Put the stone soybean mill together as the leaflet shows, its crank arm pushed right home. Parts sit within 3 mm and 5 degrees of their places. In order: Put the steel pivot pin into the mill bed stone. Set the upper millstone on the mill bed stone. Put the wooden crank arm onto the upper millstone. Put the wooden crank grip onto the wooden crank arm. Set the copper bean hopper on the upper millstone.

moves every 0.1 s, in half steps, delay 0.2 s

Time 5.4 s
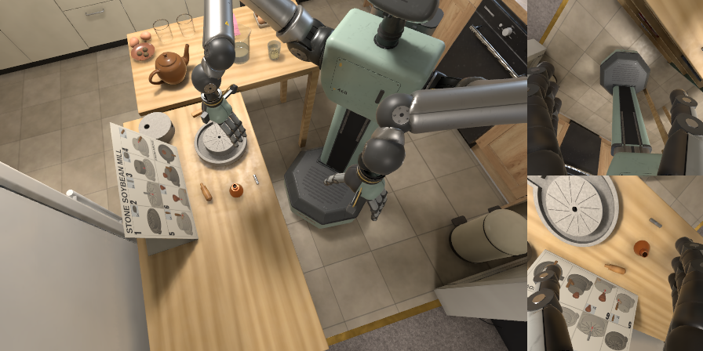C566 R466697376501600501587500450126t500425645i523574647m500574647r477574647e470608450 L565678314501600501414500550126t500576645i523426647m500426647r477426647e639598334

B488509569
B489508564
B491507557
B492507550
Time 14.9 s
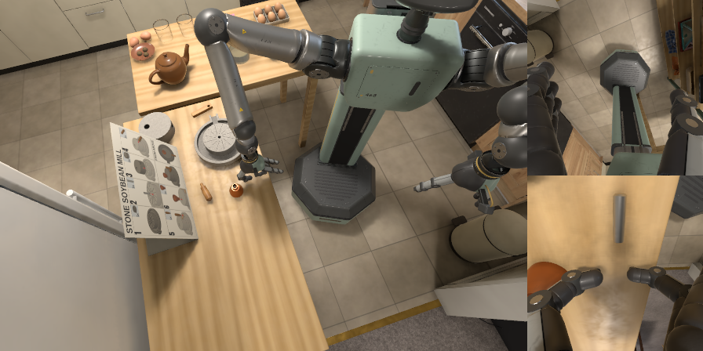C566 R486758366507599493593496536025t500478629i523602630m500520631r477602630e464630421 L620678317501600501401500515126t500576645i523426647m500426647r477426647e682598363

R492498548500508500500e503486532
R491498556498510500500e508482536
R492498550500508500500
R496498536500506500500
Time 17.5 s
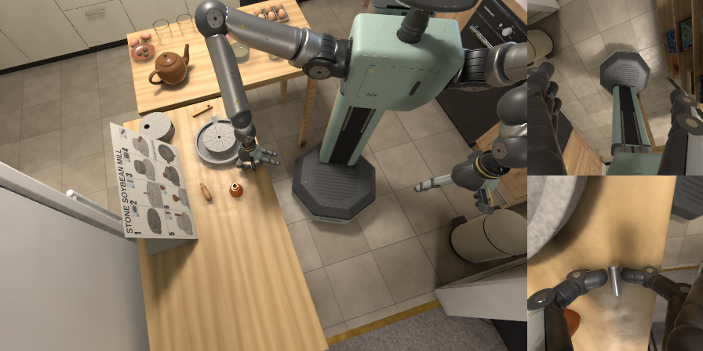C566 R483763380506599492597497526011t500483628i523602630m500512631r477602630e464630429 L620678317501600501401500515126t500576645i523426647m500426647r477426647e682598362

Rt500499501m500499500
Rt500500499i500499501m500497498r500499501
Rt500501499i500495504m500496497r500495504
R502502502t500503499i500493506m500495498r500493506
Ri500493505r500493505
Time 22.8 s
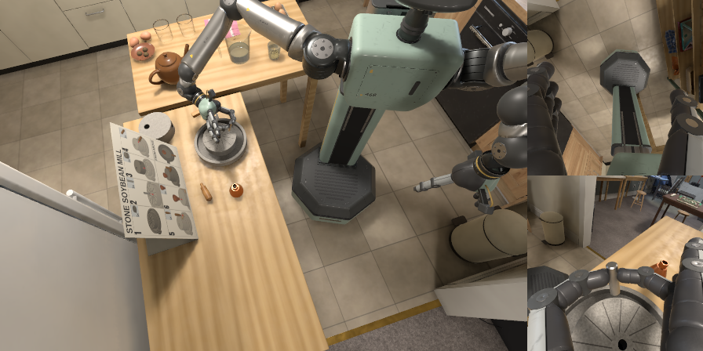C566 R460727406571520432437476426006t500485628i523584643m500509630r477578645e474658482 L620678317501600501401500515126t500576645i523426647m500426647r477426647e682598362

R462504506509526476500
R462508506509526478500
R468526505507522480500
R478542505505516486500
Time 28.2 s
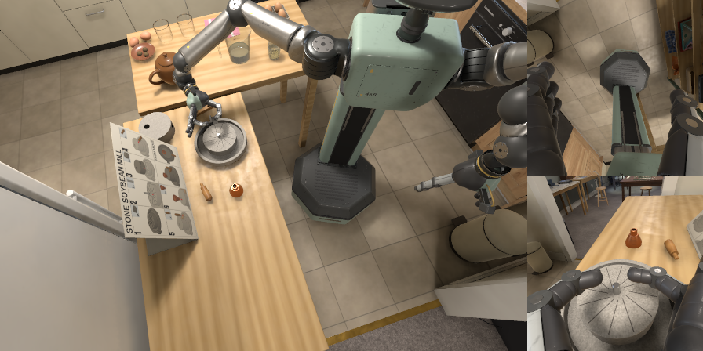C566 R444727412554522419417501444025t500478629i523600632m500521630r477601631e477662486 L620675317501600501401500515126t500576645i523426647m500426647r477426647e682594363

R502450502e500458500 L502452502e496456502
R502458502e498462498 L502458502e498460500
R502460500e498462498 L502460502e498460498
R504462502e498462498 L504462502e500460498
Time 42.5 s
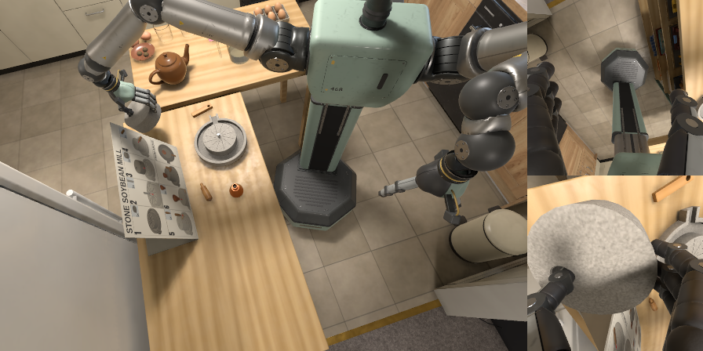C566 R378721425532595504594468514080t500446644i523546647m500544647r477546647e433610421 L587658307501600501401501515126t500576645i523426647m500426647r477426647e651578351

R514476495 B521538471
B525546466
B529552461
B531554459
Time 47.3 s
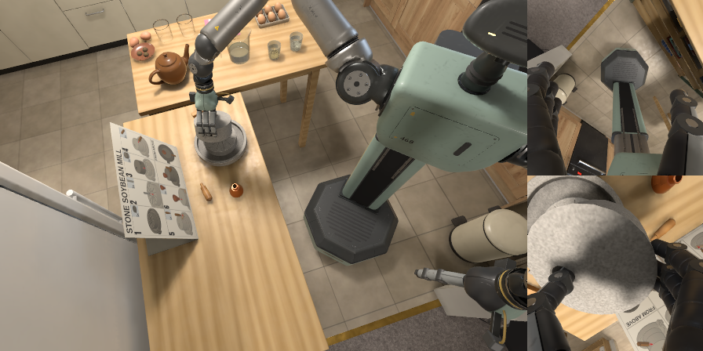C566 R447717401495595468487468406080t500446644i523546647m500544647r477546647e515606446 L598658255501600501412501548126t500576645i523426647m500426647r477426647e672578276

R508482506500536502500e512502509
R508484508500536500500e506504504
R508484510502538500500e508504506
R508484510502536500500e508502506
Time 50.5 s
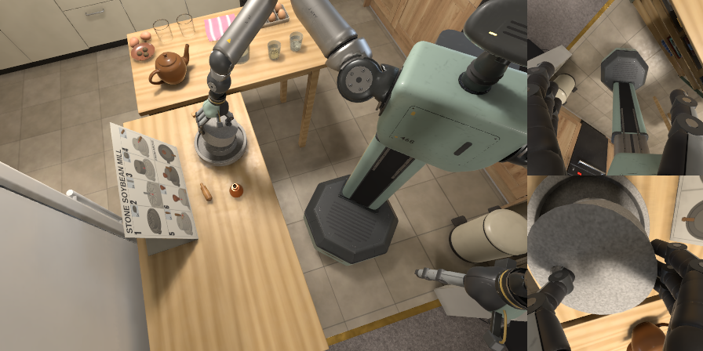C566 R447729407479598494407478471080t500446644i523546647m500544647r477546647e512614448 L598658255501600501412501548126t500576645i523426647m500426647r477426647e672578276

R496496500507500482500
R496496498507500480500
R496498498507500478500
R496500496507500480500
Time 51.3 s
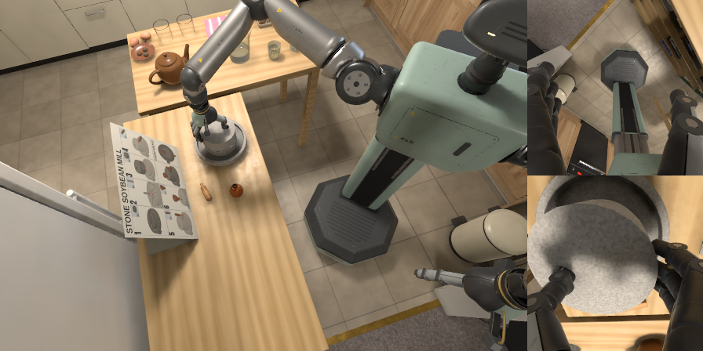C566 R443735406504600502405505470080t500447645i523547647m500544647r477547647e497624437 L597658255501600501412501548126t500576645i523426647m500426647r477426647e672578276

hold
hold
R504484500502500496500
hold
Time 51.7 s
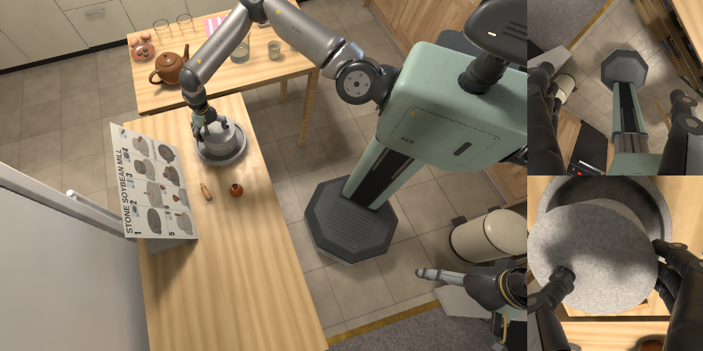C566 R443735406505600502405505470080t500447645i523547647m500544647r477547647e496624437 L598658255501600501412501548126t500576645i523426647m500426647r477426647e672578276

hold
hold
R506484502
R504484502502502496500
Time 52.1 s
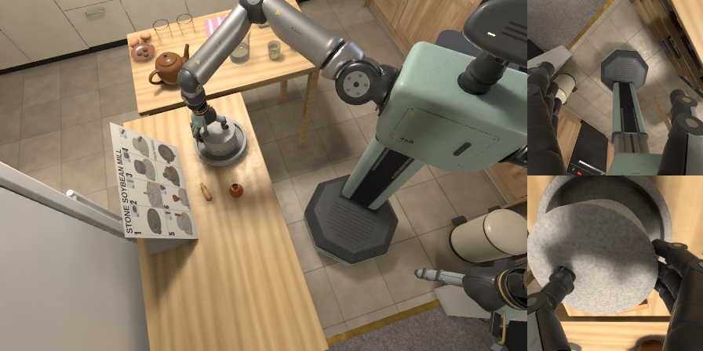C566 R443736405505600502405506470080t500447645i523547647m500544647r477547647e496624436 L597658255501600501412501548126t500576645i523426647m500426647r477426647e672578276

R504486502502502494500
R504488500502500494500
R504490500502500494500
R502490500502500492500
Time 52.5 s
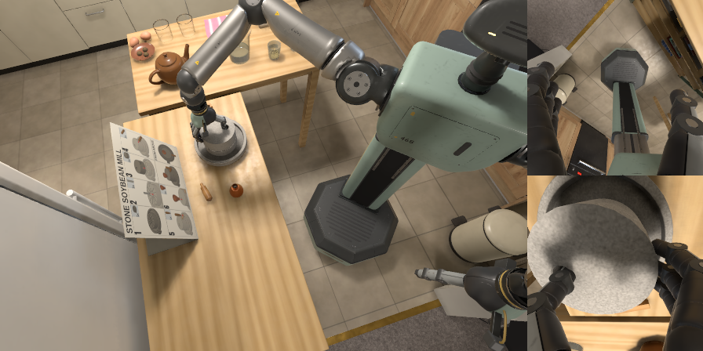C566 R443736406507600503405508471080t500447645i523547647m500544647r477547647e495625435 L598658255501600501412501548126t500576645i523426647m500426647r477426647e672578276

R502490500
R502490500504500494500
hold
hold
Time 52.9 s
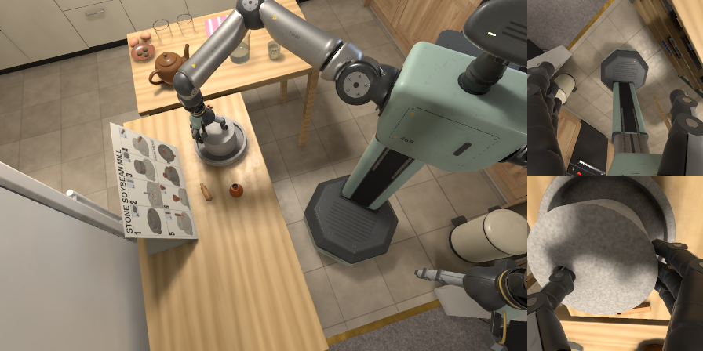C566 R442737405511599504405512471080t500447645i523547647m500544647r477547647e493628433 L598658255501600501412501548126t500576645i523426647m500426647r477426647e672578276

hold
R506502502500500500500t500521499i500489499m500489499r500489499
Rt500501500i500500501m500500501r500500501
Rt500499500i500501500m500501500r500501500
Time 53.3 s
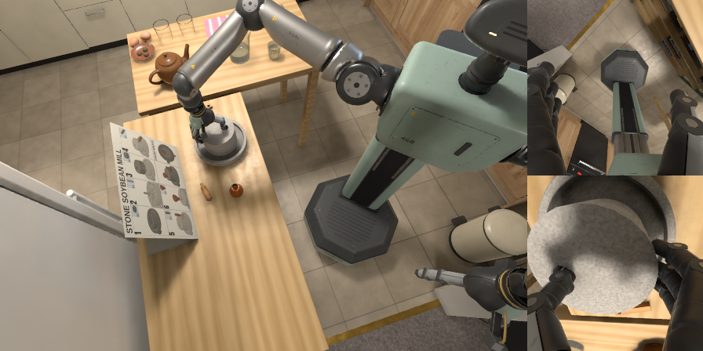C566 R443737405509599504405510471080t500447645i523547647m500545647r477547647e493627434 L598658255501600501412501548126t500576645i523426647m500426647r477426647e672578276

hold
Rt500499500i500499500m500499500r500499500
Ri500501500m500501500r500501500
Rt500496500i500504500m500505500r500504500
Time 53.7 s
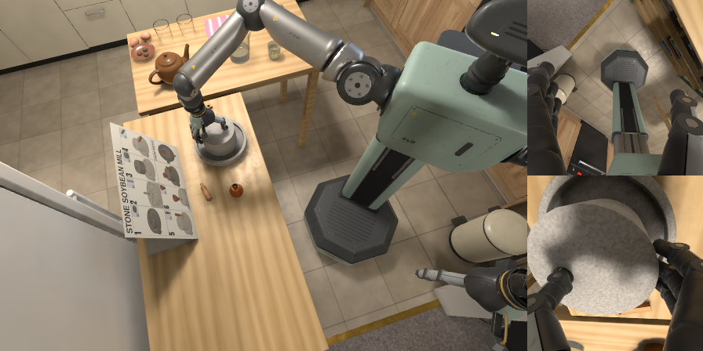C566 R443737405510599504405511471085t500444644i523549647m500547647r477549647e493628433 L598658255501600501412500548126t500576645i523426647m500426647r477426647e672578276

Rt500495500i500508500m500511500r500508500
Rt500497501m500511500
Rt500500501i500503500r500503500
Rm500501500
Rt500502500m500498500
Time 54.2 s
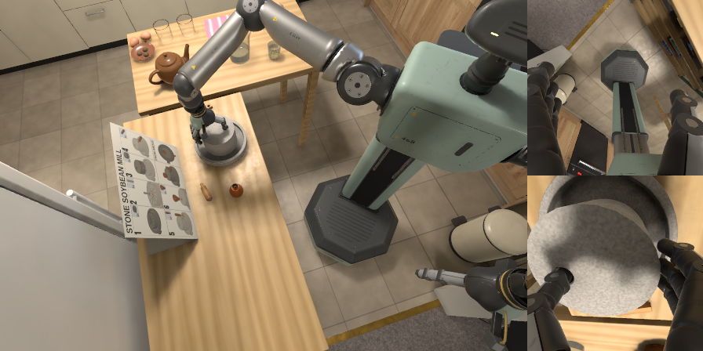C566 R443737406511599504405512471099t500440645i523556647m500557647r477556647e493628433 L598658255501600501412500548126t500576645i523426647m500426647r477426647e672578276

R502488502
R502474502
R504460500
R504446500
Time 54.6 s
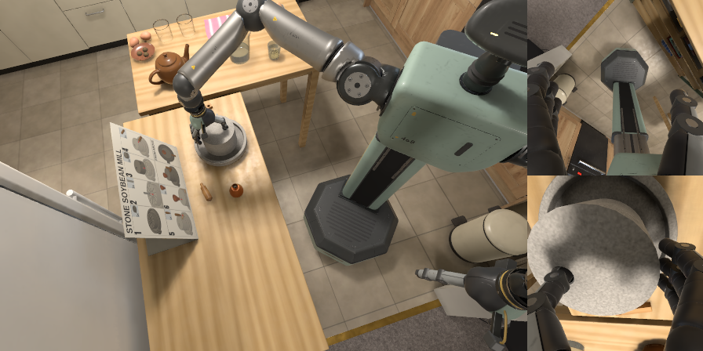C566 R443735406511599504405512471096t500443645i523556647m500556647r477556647e493627434 L598658255501600501412500548126t500576645i523426647m500426647r477426647e672578276

R504444502
R504456502e508474498
R504474500e502480492
R502488500e500490494
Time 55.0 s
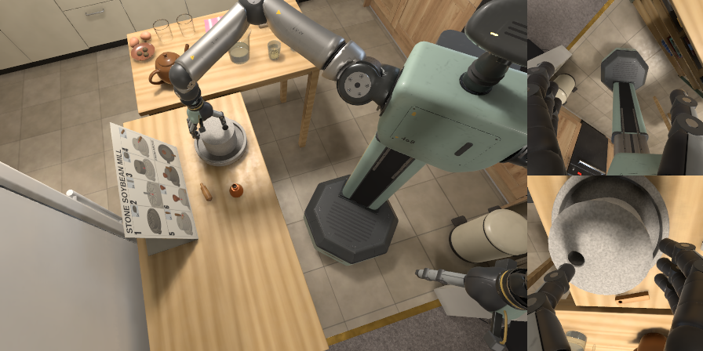C566 R443726406510599504405511471096t500443645i523556647m500556647r477556647e496622435 L598658255501600501412500548126t500576645i523426647m500426647r477426647e672578276

hold
hold
hold
R502490508498492500500t500502500i500498500m500497500r500498500
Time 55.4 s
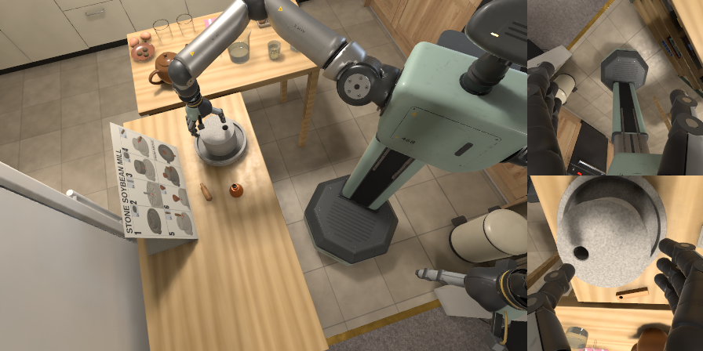C566 R443724406511599504405511471096t500443645i523556647m500556647r477556647e496620434 L598658255501600501412500548126t500576645i523426647m500426647r477426647e671578276

R501484514498484502500t500506500i500494500m500494500r500494500
R497478522498476502500t500509500i500491500m500491500r500491500
R495474530498468500500t500510500i500490500m500489500r500489500
R494470534498464502500t500508500i500489500m500488500r500489500
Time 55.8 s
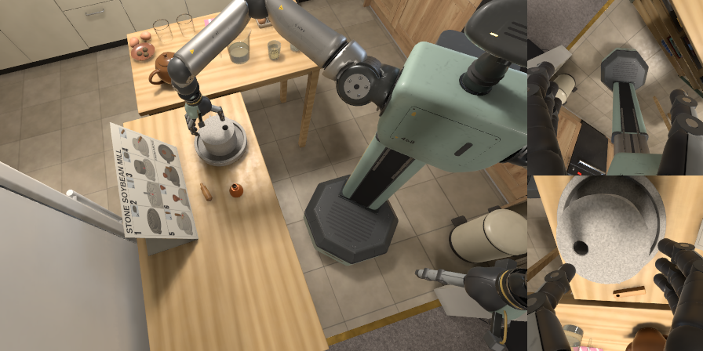C566 R442721408510599504409510460086t500447645i523551647m500551647r477551647e497618434 L598658255501600501412500548126t500576645i523426647m500426647r477426647e672578276

R494472534496464502500t500506500i500489500m500488500r500489500
R496474536496464500500t500506500i500489500m500488500r500489500
R496476534498464502500t500507500i500489500m500489500r500488500
R494478534498464502500t500508500i500488500m500489500r500488500
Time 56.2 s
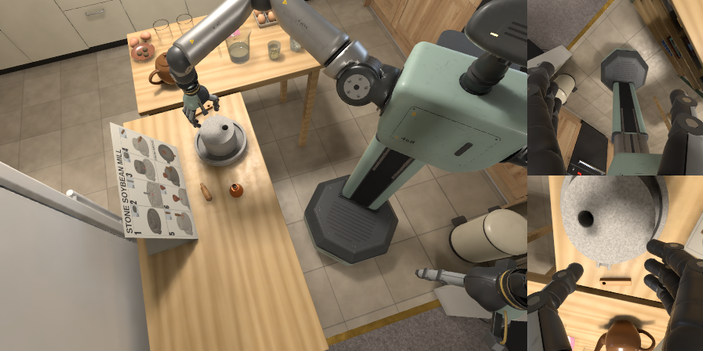C566 R440715416508600504423509437064t500455645i523538647m500537647r477538647e500612435 L598658255501600501412500548126t500576645i523426647m500426647r477426647e672578276

R494484534496464502500t500509500i500489500m500495500r500495500
R494490534496464502500t500510500i500494500m500495500r500495500
R494492534498464502500t500511500i500496500m500496500r500496500
R494496536498462502500t500502499i500497499m500498499r500497499
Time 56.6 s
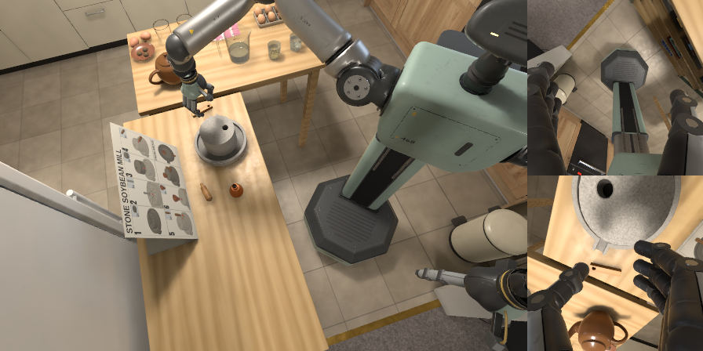C566 R438712423506600503443506418046t500464645i523526647m500528647r477528647e502609435 L598658255501600501412500548126t500576645i523426647m500426647r477426647e671578276

R496500534498464500500t500508498i500494499m500494499r500493499
R494506534498464502500t500503500i500500499m500499500r500499500
R494510534496464502500t500504500i500501500
R494514534496464502500t500503500i500501500m500499500r500499500
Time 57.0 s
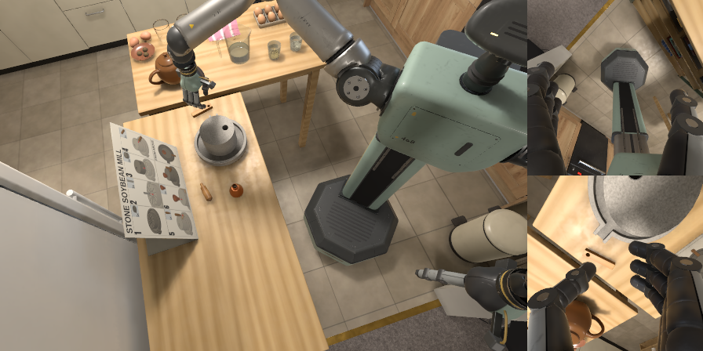C566 R436713430505600503465504406035t500470644i523522646m500523646r477523646e503607434 L598658255501600501412500548126t500576645i523426647m500426647r477426647e671578276

R494518534496462502500t500509498i500496499m500495499r500495499
R494522534498462502500t500501500i500501500m500501500r500501500
R494526534498464502500
R494532534498464502500
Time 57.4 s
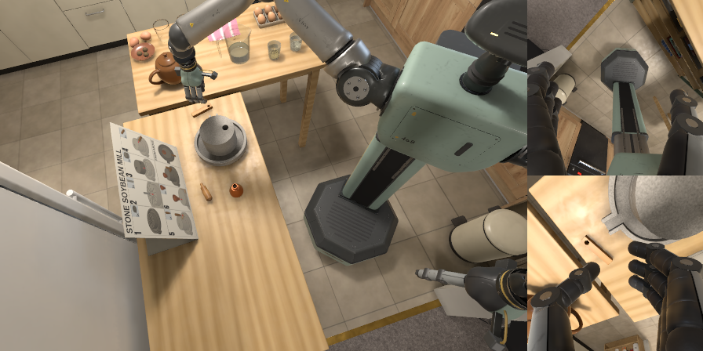C566 R434717437503600500493501400028t500476644i523522646m500521646r477521646e501609434 L598658255501600501412500548126t500576645i523426647m500426647r477426647e671578276

R494534536498464502500
R494540536496464502500
R494542534496464502500
R495546532498464502500
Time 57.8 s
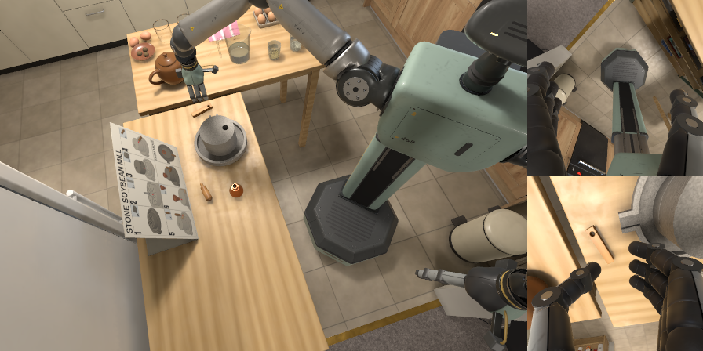C566 R431726446502600498525498403032t500474644i523524646m500524646r477524647e498614434 L598658255501600501412500548126t500576645i523426647m500426647r477426647e671578276

R493552532498466502500
R495570528498472502500
R497584520498480502500
R498574510500488502500
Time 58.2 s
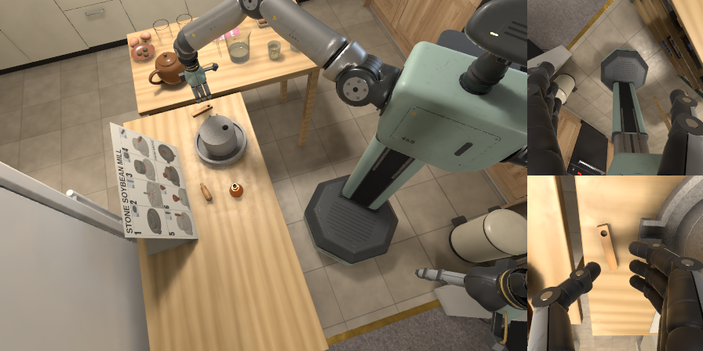C566 R430738452502600497548496412033t500474644i523524646m500524646r477524647e494624433 L598658255501600501412500548126t500576645i523426647m500426647r477426647e672578276

R500548502
R504522500
hold
hold
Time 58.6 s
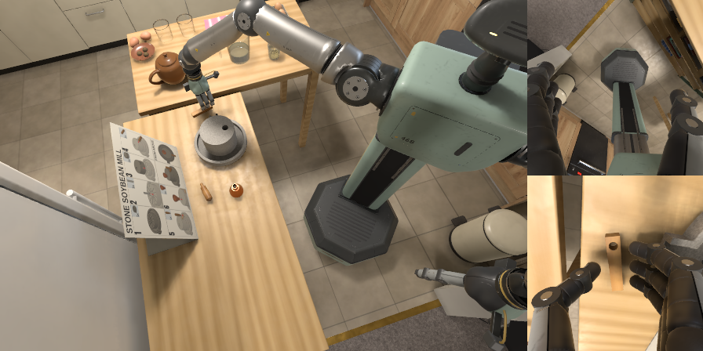C566 R429751454502600496553496415033t500474644i523524646m500524646r477524647e491633433 L598658255501600501412500548126t500576645i523426647m500426647r477426647e672578276

hold
R502498502
hold
R502500502
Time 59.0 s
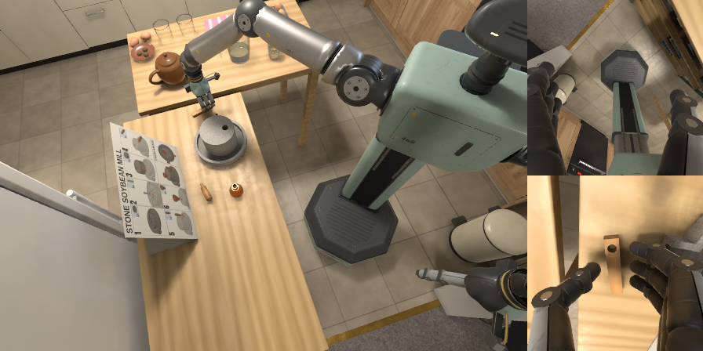C566 R429750454502600497553496415033t500474644i523524646m500524646r477524647e491633433 L598658255501600501412500548126t500576645i523426647m500426647r477426647e672578276

hold
R502498500
hold
hold
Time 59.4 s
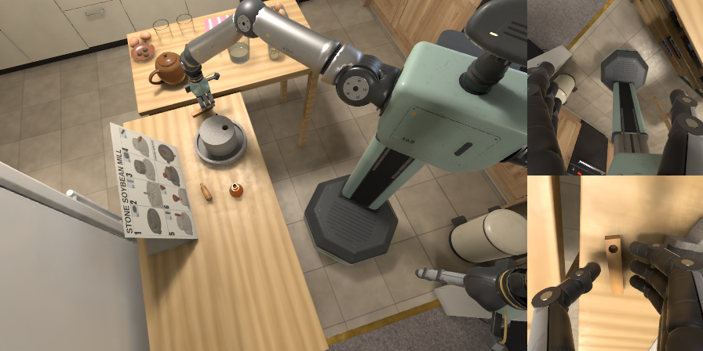C566 R429751454502600497552496415033t500474644i523524646m500524646r477524647e491633433 L598658255501600501412500548126t500576645i523426647m500426647r477426647e672578276

hold
R502510502
R500522502
R500528500
R502524500
R502520500
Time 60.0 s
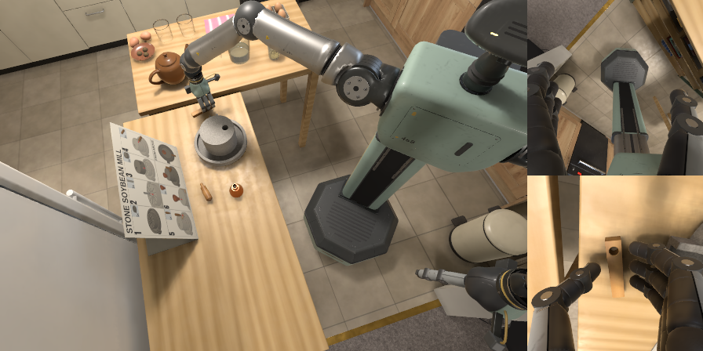C566 R429754454502600497552496415033t500474644i523524646m500524646r477524647e490637432 L598658255501600501412500548126t500576645i523426647m500426647r477426647e672578276

R504514502
R504506500
hold
hold
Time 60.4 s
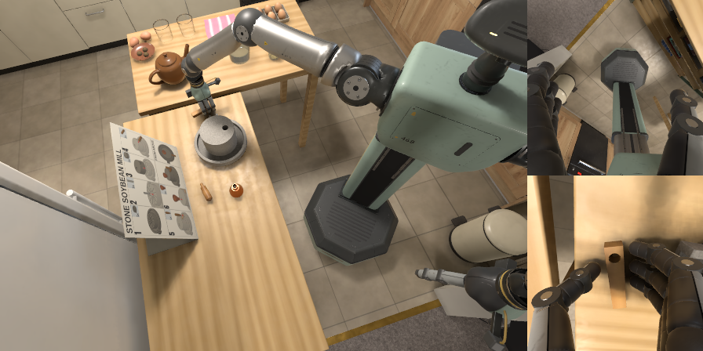C566 R429759454502600497552496415033t500474644i523524646m500524646r477524647e489640431 L598658255501600501412500548126t500576645i523426647m500426647r477426647e672578276

hold
Rt500502500i500497500m500497500r500497500
Rt500504500i500496500m500496500r500495500
Rm500495500r500495500
Rt500504500i500496500m500496500r500495500
Rt500504500i500496500m500496500r500495500
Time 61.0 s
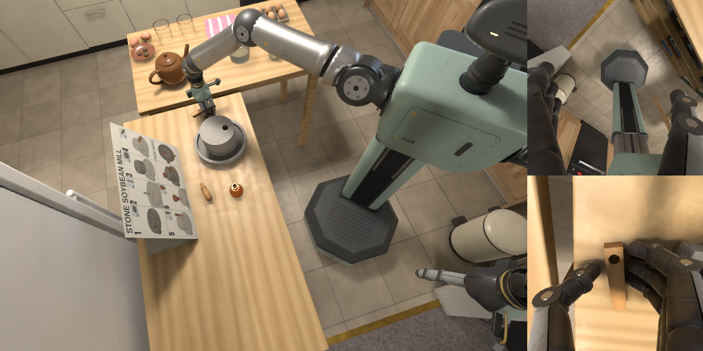C566 R428759454502600497552496415028t500476644i523521646m500522646r477521647e489640431 L598658255501600501412500548126t500576645i523426647m500426647r477426647e672578276

Rt500504500i500496500m500496500r500495500
Rt500504500i500496500m500496500r500495500
Rt500504500i500496500m500495500r500495500
Rt500499500i500496500m500495500r500499500
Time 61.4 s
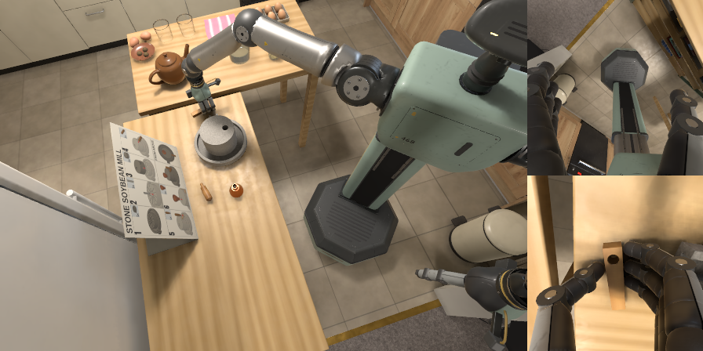C566 R428759454502600497552496415019t500480644i523517646m500517646r477516647e489640431 L598658255501600501412500548126t500576645i523426647m500426647r477426647e672578276

Rt500501500i500501500m500500499r500499499
Rt500507498i500498499m500498499r500496498
Rt500515494i500494497m500495497r500492497
Rt500520492i500491497m500491497r500490497
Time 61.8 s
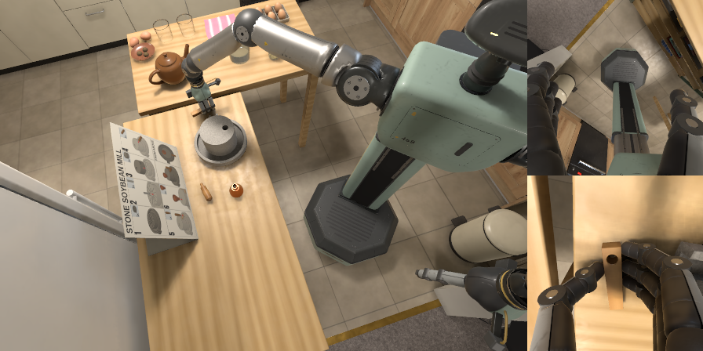C566 R429759454502600497552496415018t500479645i523516647m500515646r477514647e489640431 L598658255501600501412500548126t500576645i523426647m500426647r477426647e672578276

Rt500518493i500491497
Rt500517493m500491497r500490496
Ri500490497
hold
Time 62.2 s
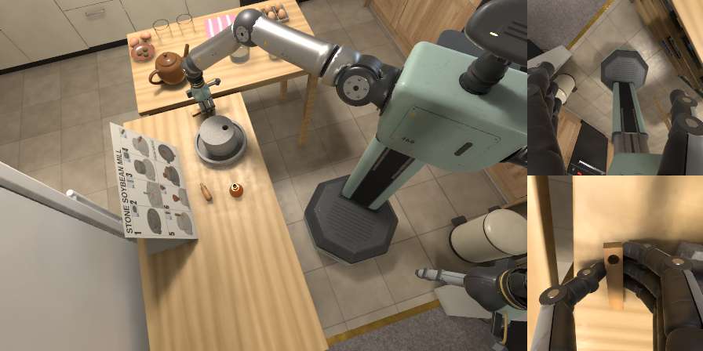C566 R428759454502600497552496415015t500482644i523515646m500515646r477514647e489640431 L598658255501600501412500548126t500576645i523426647m500426647r477426647e671578276

hold
R502484502
R504468502
R504448502
R504430500
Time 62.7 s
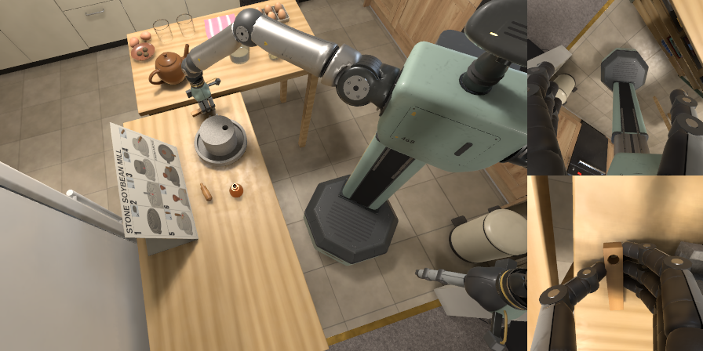C566 R428757454502600497552496415015t500482644i523515646m500515646r477514646e490637432 L598658255501600501412501548126t500576645i523426647m500426647r477426647e672578276

R504410496500496500500
R502400490500492502500
R497408476502482508500
R494428464505472512500
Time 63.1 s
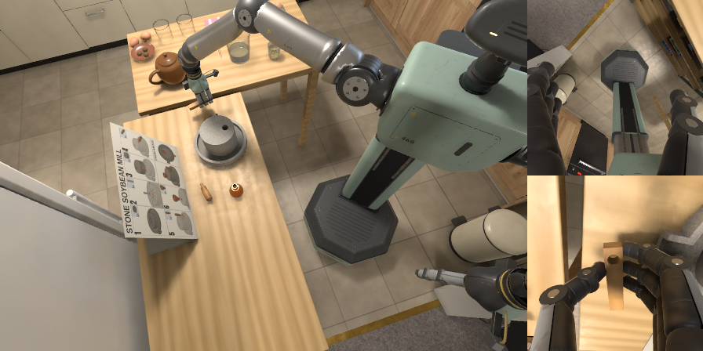C566 R428738453501600497555497416015t500482644i523515646m500515646r477514646e494623433 L598658255501600501412501548126t500576645i523426647m500426647r477426647e672578276

R494452460505468514500
R492468458505468514500
R492476458505468514500
R492476456507466514500
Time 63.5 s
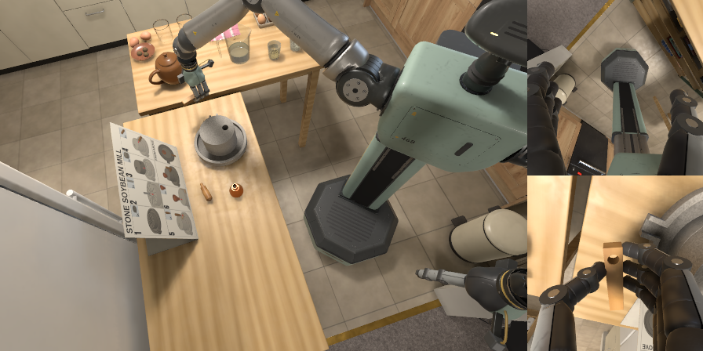C566 R427727445492600500570505429015t500482644i523515646m500515646r477514646e499611432 L598658255501600501412500548126t500576645i523426647m500426647r477426647e671578276

R494476456507466514500
R494478460507466514500
R492478462505466512500
R494480464504464510500
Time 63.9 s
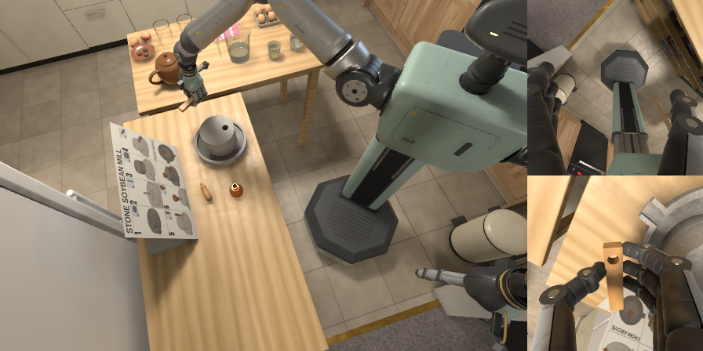C566 R424722435481598501586518453015t500482644i523515646m500515646r477514646e501604429 L598658255501600501412501548126t500576645i523426647m500426647r477426647e671578276

R492482466506464510500
R492484466506466508500
R493484468508466508500
R495484470508464506500
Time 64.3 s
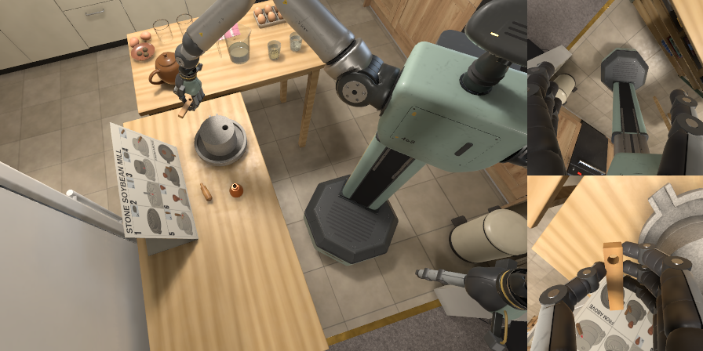C566 R422718427474597499594525479015t500482644i523515646m500515646r477514646e502600426 L598658255501600501412501548126t500576645i523426647m500426647r477426647e671578276

R495486472508464504500
R493486476508464504500
R493488478508464504500
R495490480510464502500
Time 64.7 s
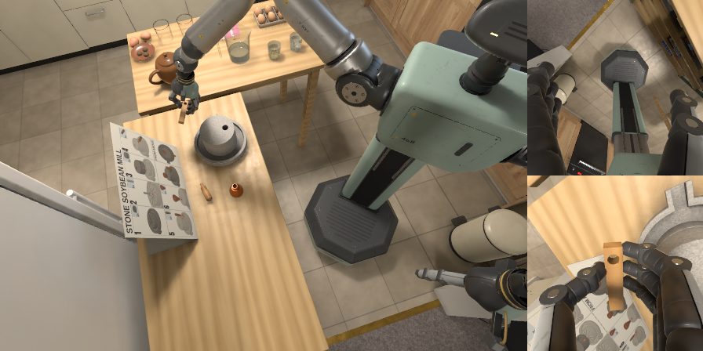C566 R420716421472596498596528503015t500482644i523515646m500515646r477514646e502597423 L598658255501600501412500548126t500576645i523426647m500426647r477426647e671578276

R495492480510464500500
R493494480510466500500
R493494480510466500500
R495496482510464498500
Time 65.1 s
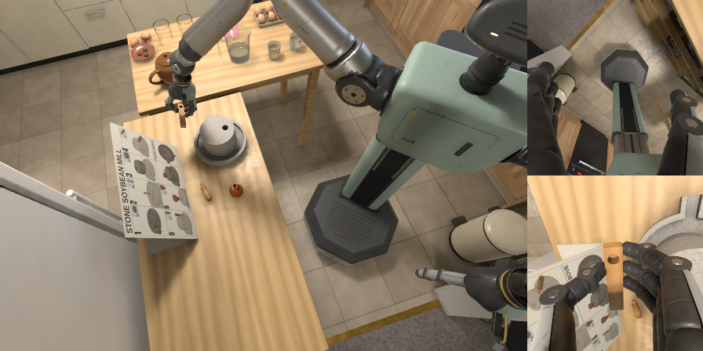C566 R418715417472596497591528531015t500482644i523515646m500515646r477514646e500596418 L598658255501600501412500548126t500576645i523426647m500426647r477426647e671578276

R495496484510464498500
R495498484510464498500
R495500482508464498500
R497502484508466496500
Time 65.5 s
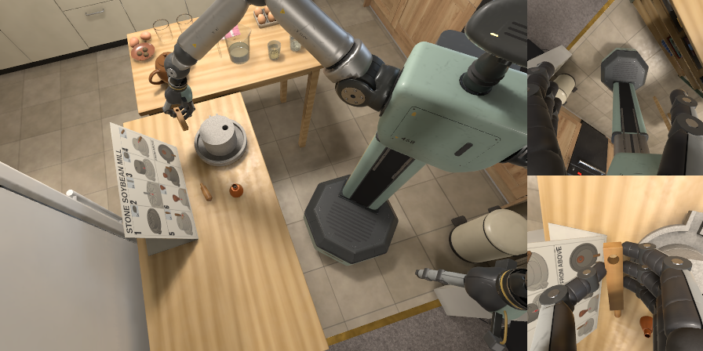C566 R416714412474597497577522560015t500482644i523515646m500515646r477514646e497596412 L598658255501600501412500548126t500576645i523426647m500426647r477426647e672578276

R497504484508464496500
R497504482508464496500
R497506484508464496500
R497508484508464494500
